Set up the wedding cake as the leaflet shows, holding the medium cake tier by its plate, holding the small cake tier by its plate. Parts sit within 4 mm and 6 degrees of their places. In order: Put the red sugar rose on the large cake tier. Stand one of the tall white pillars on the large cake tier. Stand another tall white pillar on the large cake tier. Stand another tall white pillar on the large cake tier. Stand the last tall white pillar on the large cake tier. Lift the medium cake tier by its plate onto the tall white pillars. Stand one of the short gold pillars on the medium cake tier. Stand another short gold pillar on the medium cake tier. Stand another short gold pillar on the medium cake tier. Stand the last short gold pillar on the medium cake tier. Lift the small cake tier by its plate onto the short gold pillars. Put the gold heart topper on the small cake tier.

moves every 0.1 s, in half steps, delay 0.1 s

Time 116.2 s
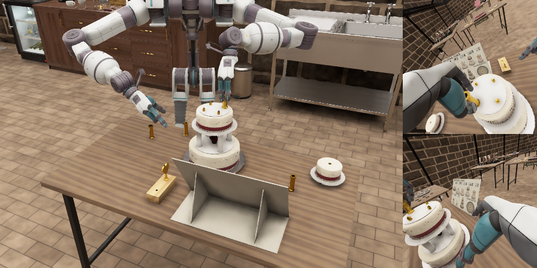C531 R458692602571569510513500401084t522486652i522627654m508554593e339634706 L526665604500600500508500600036t521471653i530415655m506415655e629623687

hold
hold
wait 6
L500494500
L500480500
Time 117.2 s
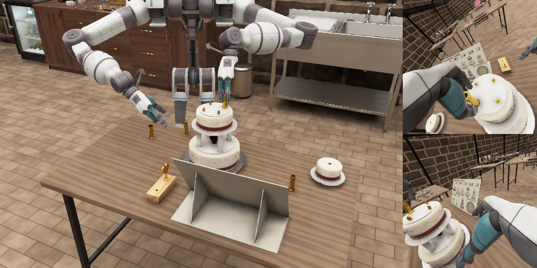C531 R458692602571569510513500401084t522486652i522627654m508554593e339634706 L526665604500600500508500600046t521476653i530409655m506409654e629623687

L500464500
L501454498
L510440491
L524428478
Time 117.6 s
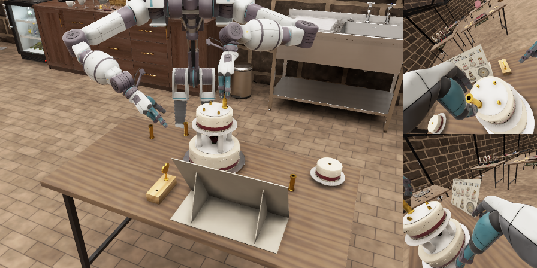C531 R458692602571569510513500401084t522486652i522627654m508554593e339634706 L526658604500600500508500600046t521476653i530409655m506409654e629620686

L547432461501498498500e508464501
L568454442501494498500e512470507
L580488432500492500500e512486512
L582516428500490500500e512502514
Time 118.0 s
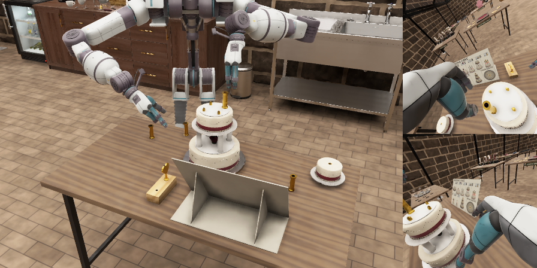C531 R457692602571569510513500401084t522486652i522627654m508554593e339634706 L535646597500600500507500600046t521476653i530409655m506409654e631614687

L580540432500490500500e510512513
L574556436498490499500e506518511
L568574442498490499500e504524510
L561580447498490499500
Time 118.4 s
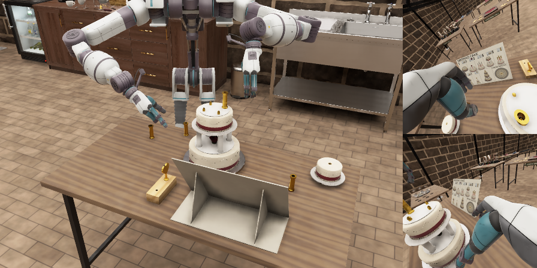C531 R458692602571569510513501401084t522486652i522627654m508554593e339635706 L551652582500600501500499600046t521476653i530409655m506409654e632616689

L558586450498492499500
L556588450498492499500
L556586450498490499500
L558586450498490499500e489526495
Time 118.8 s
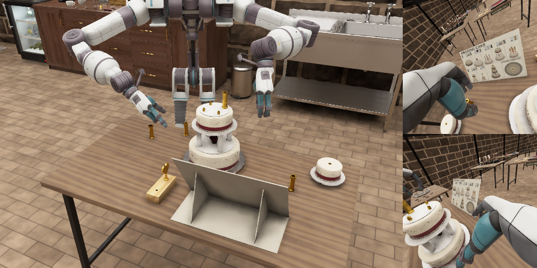C531 R458692602571570510513500401084t522486652i522627654m508554593e339635706 L563669571500600501493499600046t521476653i530409655m506409654e632622689

L557586452498490499500e487524495
L557588452498490499500e482528490
L556588450496490498500e479532487
L558588450496490498500e475532483
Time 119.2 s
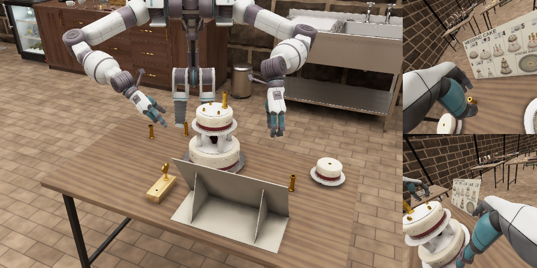C531 R458692602571570510513500401084t522486652i522627654m508554593e339634706 L575686561500600501486499599046t521476653i530409655m506409654e628627687

L556588450498492499500
L556584450498492499500
L552586452498492499500
L548586457498492499500
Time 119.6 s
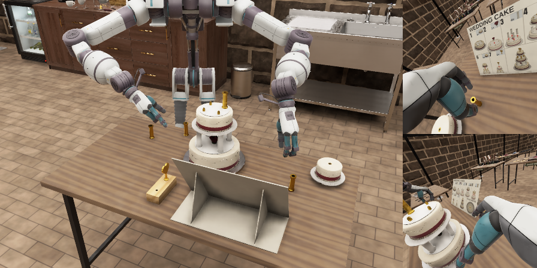C531 R458692602571570510513500401084t522486652i522627654m508554593e339634706 L587704550500600501480499598046t521476653i530409655m506409654e622633683

L538572466496494498500
L524558480
L511538489e484510491
hold
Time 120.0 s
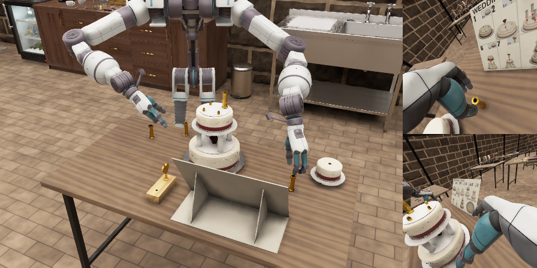C531 R458692602571570510513501401084t522486652i522627654m508554593e339634706 L596719543500600501476499597046t521476653i530409655m506409654e614640679

hold
hold
hold
hold
